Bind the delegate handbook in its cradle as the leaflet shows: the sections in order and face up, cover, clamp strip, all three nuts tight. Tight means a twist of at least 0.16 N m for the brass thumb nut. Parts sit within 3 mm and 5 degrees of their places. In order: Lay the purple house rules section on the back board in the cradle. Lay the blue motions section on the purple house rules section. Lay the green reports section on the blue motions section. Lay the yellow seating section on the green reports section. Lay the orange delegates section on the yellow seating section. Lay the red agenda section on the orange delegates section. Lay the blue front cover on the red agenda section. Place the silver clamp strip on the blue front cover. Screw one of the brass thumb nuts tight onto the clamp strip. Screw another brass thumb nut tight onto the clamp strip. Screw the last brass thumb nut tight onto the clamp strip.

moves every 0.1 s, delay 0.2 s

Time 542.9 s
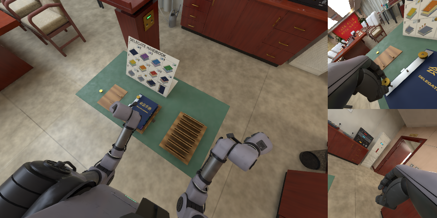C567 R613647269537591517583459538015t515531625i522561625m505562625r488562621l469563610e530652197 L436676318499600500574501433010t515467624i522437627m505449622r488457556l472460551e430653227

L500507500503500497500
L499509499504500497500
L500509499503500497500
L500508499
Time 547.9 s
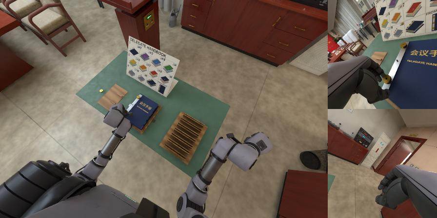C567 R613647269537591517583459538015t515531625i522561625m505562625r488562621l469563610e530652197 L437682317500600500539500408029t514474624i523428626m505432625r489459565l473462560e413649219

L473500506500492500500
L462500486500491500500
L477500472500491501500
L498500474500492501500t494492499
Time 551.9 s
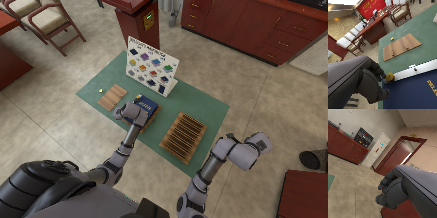C567 R613647269537591517583459537015t515531625i522561625m505562625r488562621l469563610e530652197 L437682313501600500596500472028t515474624i522432626m505432625r489459565l473462560e440654229

hold
hold
L507500522
L511500541
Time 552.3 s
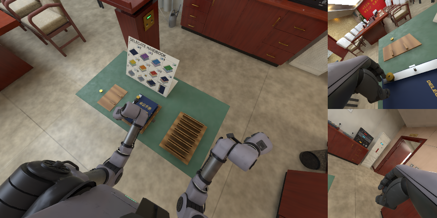C567 R613647269537591517583459538015t515531625i522561625m505562625r488562621l469563610e530652197 L437682313500600500596500472028t515474625i522432626m505432625r489459565l473462560e440654229

L500499539
L486499518
L478501483
L483501462
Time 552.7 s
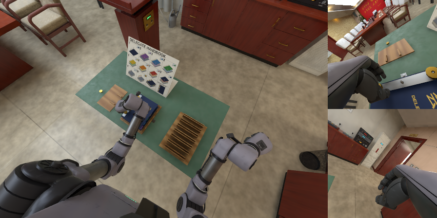C567 R613647270537591517583459537015t515531625i522561625m505562625r488562621l469563610e530652197 L438682325500600500596500472028t515474625i522431626m505431625r489459565l473462560e441653241

L501501465
L514501479
L521500514t498497499
L518499539
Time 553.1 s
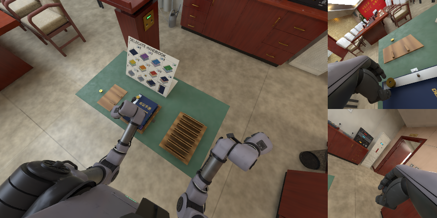C567 R613647269537591517583459538015t515531625i522561625m505562625r488562621l469563610e530652197 L435682314500600500596500472030t516476625i522431626m505432625r489459565l473462560e435654232

L500499537
L484499516
L477501484
L483501463
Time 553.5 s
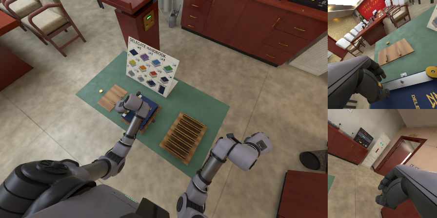C567 R613647269537591517583459537015t515531625i522561625m505562625r488562621l469563610e530652197 L438682325500600500596500472028t515474624i522431626m505431625r489459565l473462560e441653240

L501501464
L514502479
L521500514
L518499539
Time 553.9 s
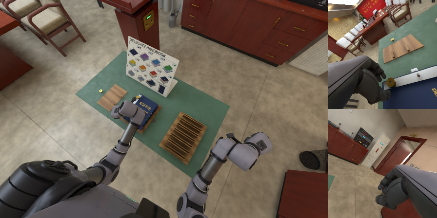C567 R613647269537591517583459538015t515531625i522561625m505562625r488562621l469563610e530652197 L435682314500600500596500472029t515476624i522431626m505432625r489459565l473462560e435654232

L500499537
L484499516
L477500484
L482500463
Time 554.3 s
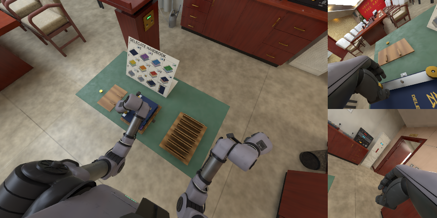C567 R613647269537591517583459537015t515531625i522561625m505562625r488562621l469563610e530652197 L438682325500600500596500472029t515475624i522431626m505431625r489459565l473462560e441653240

L501501465t498499500
L515503480t494493499
L522501514
L518499539t500499500
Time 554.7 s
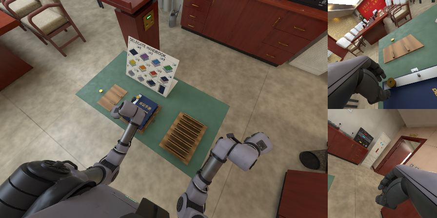C567 R613647269537591517583459538015t515531625i522561625m505562625r488562621l469563610e530652197 L435682314500600500596500472030t515476625i522431626m505432625r489459565l473462560e435654232

L499498537
L484499516t501500500
L477501484
L482501463
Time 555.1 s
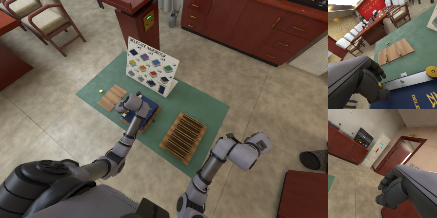C567 R613647269537591517583459537015t515531625i522561625m505562625r488562621l469563610e530652197 L438682325500600500596500472028t515474624i522431626m505431625r489459565l473462560e441653240

L501501465
L515501480t494493499
L521500514
L517499539
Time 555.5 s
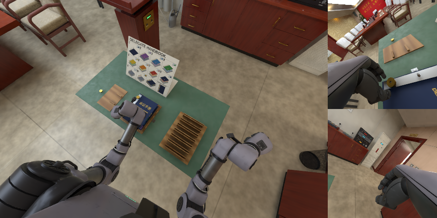C567 R613647269537591517583459538015t515531625i522561625m505562625r488562621l469563610e530652197 L435682314500600500596500472030t516476625i522431626m505432625r489459565l473462560e436654232

L499499537
L485499517
L478500485
L483500463
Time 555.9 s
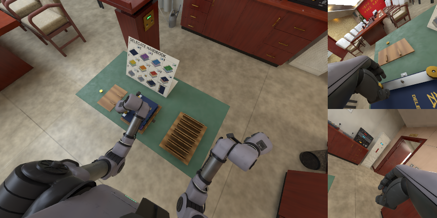C567 R613647269537591517583459537015t515531625i522561625m505562625r488562621l469563610e530652197 L438682325500600500596500472029t515475624i522431626m505431625r489459565l473462560e441653240

L501501465
L515504478499500501500t494495499
L521502513t498498500
L518499539
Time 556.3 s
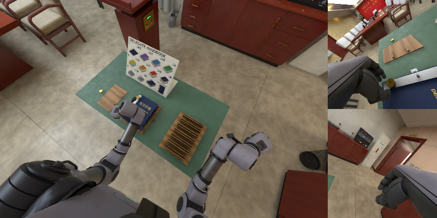C567 R613647269537591517583459538015t515531625i522561625m505562625r488562621l469563610e530652197 L435682314501600500596499472029t516476624i522431626m505432625r489459565l473462560e436654232

L499498537
L484499517
L477500484
L483500463
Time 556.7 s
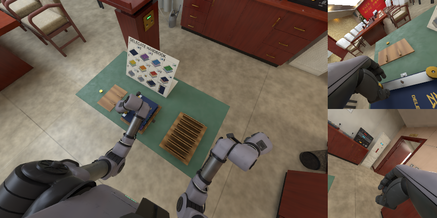C567 R613647269537591517583459537015t515531625i522561625m505562625r488562621l469563610e530652197 L438682325500600500596500472029t515475625i522431626m505431625r489459565l473462560e441653240

L502501465
L514504476t490496499
L514503501
L507499522t500499500
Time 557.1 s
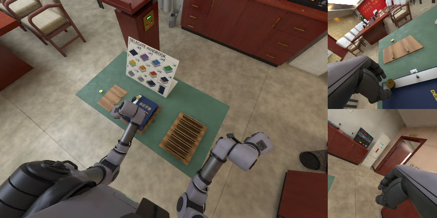C567 R613647269537591517583459538015t515531625i522561625m505562625r488562621l469563610e530652197 L435682314500600500596500472029t516476625i522431626m505432625r489459565l473462560e436654232

L500498520
L500499509t501501500
hold
hold
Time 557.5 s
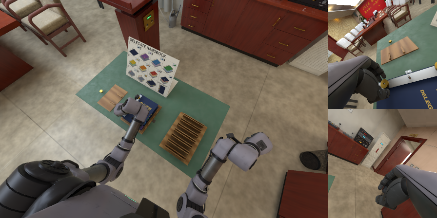C567 R613647269537591517583459537015t515531625i522561625m505562625r488562621l469563610e530652197 L437681319500600500596500472028t515474625i522431626m505432625r489459565l473462560e440654235

hold
hold
L498500500t500498500i500503500m500502500
L496501501t500495500i499506500m500505500
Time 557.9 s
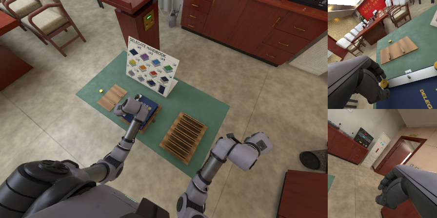C567 R613647269537591517583459538015t515531625i522561625m505562625r488562621l469563610e530652197 L437682319500600500596500472029t515475624i522431626m505432625r489459565l473462560e440654236

L497501501
L499502500500503500500t500495500i499505500m500505500
L500502500500517500500t500499500i500501500m500500499
L500501500500533500500t502483495i499509497m500506497r500500499l500500499
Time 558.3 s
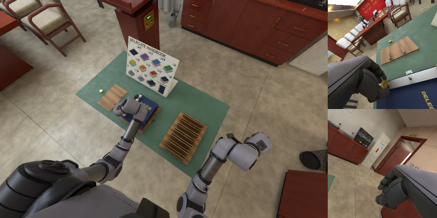C567 R613647269537591517583459538015t515531625i522561625m505562625r488562621l469563610e530652197 L436682320500600500596500472021t515472625i522437626m505436625r489459565l473462560e439654236

L499501499500543500500t504468487i499516494m500513494r500500497l500500497
L499500499500545500500t504461481i498520492m500518492
L498499500501545500500i498520491r500500497l500500497
L498499500501545500500t501463481i498521491m500517492r500500497l500500498
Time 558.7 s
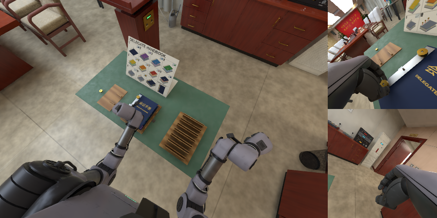C567 R613647269537591517583459538015t515531625i522561625m505562625r488562621l469563610e530652197 L437682320500600500573500432015t518469624i522439625m505439624r489459563l473462558e432653228

L498499500501545500500t500464483i498520492m500515493l500500498
L498499500500544500500t499467485i499518493m500514494r500500497l500500498
L498499500500545500500t498471487i499516494m500512495l500499498
L498500500500545499500t497475490i499514495m500510496r500499497l500499498
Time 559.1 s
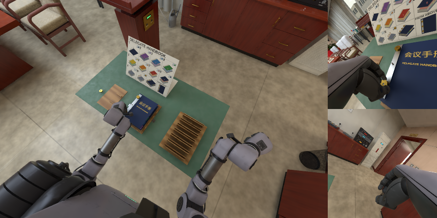C567 R613647269537591517583459538015t515531625i522561625m505562625r488562621l469563610e530652197 L437682319500600500519500402014t519468624i522439625m505439624r489459560l473462555e412649221

L498500500500546499500t496478492i499512496m500508497l500499498
L498499501500542499500t495480493r500499498l500499498
L499499501500527499500t494482493i499512496m500507497r500499499
Lt494482494i499511496r500499499l500499499
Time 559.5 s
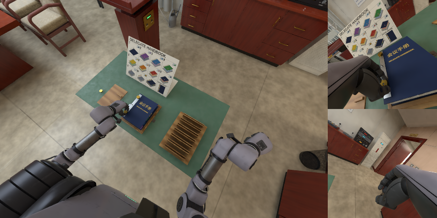C567 R613647269537591517583459538015t515531625i522561625m505562625r488562621l469563610e530652197 L437682319500600500457500410015t518468624i522438625m505439624r488458557l473461552e382632228

L499500501t494481493
L498500501500501500500t495478491i499513495m500509496
Lt496476491i499513495m500510496
L498500501500502500500t497470487i499517494m500513494
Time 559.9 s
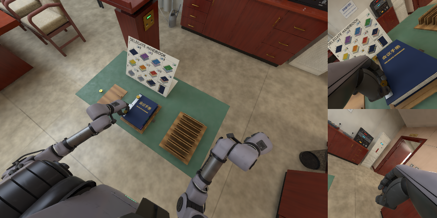C567 R613647269537591517583459538015t515531625i522561625m505562625r488562621l469563610e530652197 L437682319501600500443501418015t517469624i522439625m505439625r488457556l472460551e374623235

L499500501500508500500t499462481i498522491m500518491
L499500500500516501500t499461480
L499500501500520501500
L499500501500521500500m500519490
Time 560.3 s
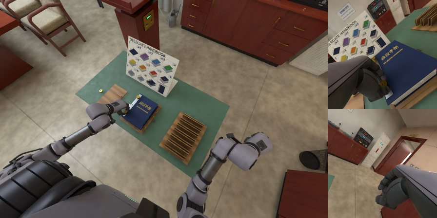C567 R613647269537591517583459538015t515531625i522561625m505562625r488562621l469563610e530652197 L437682319501600500437501422014t517468624i522439625m505439624r488457556l472460551e372621236

L499499501500521500500
L499499501499521500500t500462481m500518491
L499500501499521500500t499463481i498520491
L499499501500520500500t499464483i499519492m500517492
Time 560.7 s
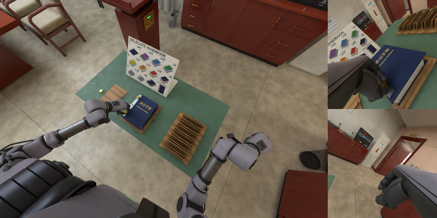C567 R613647269537591517583459538015t515531625i522561625m505562625r488562621l469563610e530652197 L437682319500600501418500443014t516468624i522440625m505439624r488457556l472460551e368613244

L499499501500513500500t499465483
L499499501500506500500i499518492m500516492
Lt499466484
Li499518493
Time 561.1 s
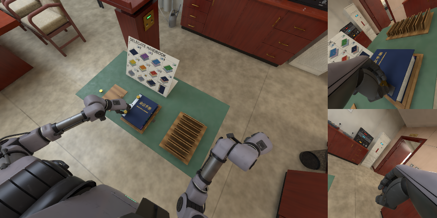C567 R613647269537591517583459538015t515531625i522561625m505562625r488562621l469563610e530652197 L437682319500600500408500462014t516468624i522440625m505439625r488457556l472460551e366609250

Lt498474489i499514495m500512494
Lt499491497i500505498m500504498
L500499502t500501500i500500499m500500501
L500497502i500500499m500499500
L500496501500497500500t499500500i500499500
L500497501500482500500t499500499m500499499
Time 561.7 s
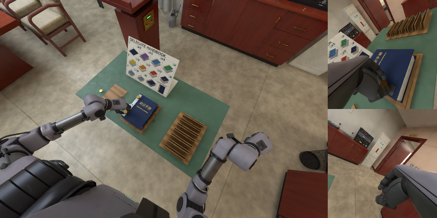C567 R613647269537591517583459538015t515531625i522561625m505562625r488562621l469563610e530652197 L437682319500600500407500463018t517470624i522438625m505437625r488457556l472460551e366609250

L500499500500465500500t499501499i500498500m500497500
L501500499500456500500t499506499i501494500m500494500r500501503l500501502
L501501499500453500500t499506500i501493500m500494500r500502506l501502505
L500500500501453500500t499504501r500503507l501502505
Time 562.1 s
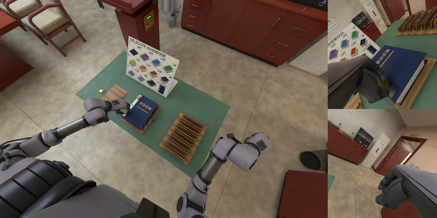C567 R613647269537591517583459538015t515531625i522561625m505562625r488562621l469563610e530652197 L437681319500600500424500435022t516472624i522436625m505435625r488457556l472460551e367611246

L500500500501453501500t500501501i500498500m500499501r500501506l500501505
L500500500500453501500r500500504l500500504
L501501500500456501500t500498500i500501500r500500503l500500503
L501502500500471501500t500494500i500504500m500504500
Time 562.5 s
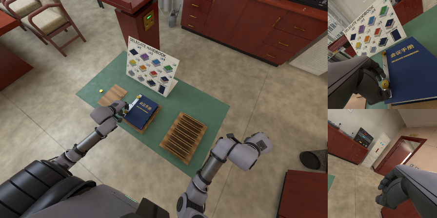C567 R613647269537591517583459538015t515531625i522561625m505562625r488562621l469563610e530652197 L437681319501600500480500402032t515477624i523430625m505430625r489460564l473462557e384633227

L500503500t500491500i499508500m500507500r500500501
L499503500t500490500i499510500m500507500
L499502500500501501500t500499500i500504500m500506500
L501502500500508500500t500499500
